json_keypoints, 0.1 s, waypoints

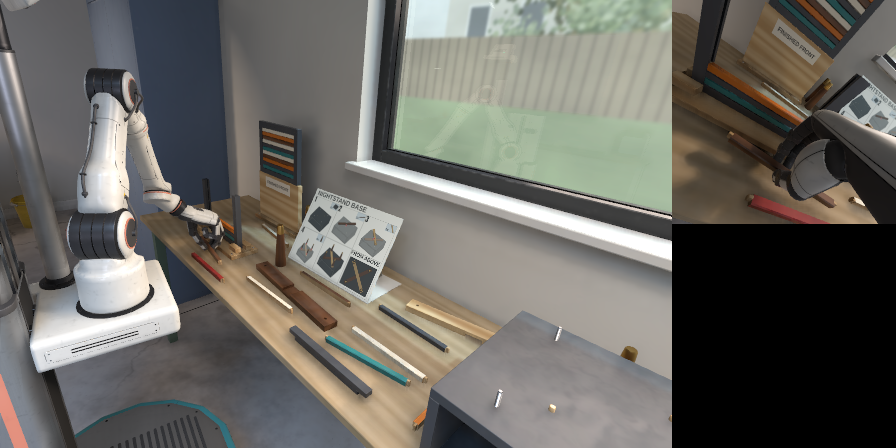R 390 413 808, 10 1 -99, 99 3 10, 7, tips 21 52 176, 33 81 178, 9 81 178, -14 58 85, -30 57 77. Base. Camera 71 -948 1461, 52 77 -38, 84 -54 5
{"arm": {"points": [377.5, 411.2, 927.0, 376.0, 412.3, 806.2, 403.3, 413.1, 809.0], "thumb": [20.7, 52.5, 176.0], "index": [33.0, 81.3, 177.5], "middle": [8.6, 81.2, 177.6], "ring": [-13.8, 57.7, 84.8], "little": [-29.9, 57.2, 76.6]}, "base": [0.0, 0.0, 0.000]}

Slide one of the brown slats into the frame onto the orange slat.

{"arm": {"points": [377.7, 413.3, 950.4, 380.4, 413.5, 830.0, 400.2, 414.1, 832.1], "thumb": [23.7, 77.6, 166.9], "index": [30.5, 67.5, 172.6], "middle": [8.3, 68.1, 171.6], "ring": [-13.9, 58.4, 81.9], "little": [-29.7, 57.8, 74.4]}, "base": [-0.1, 0.5, 0.000]}
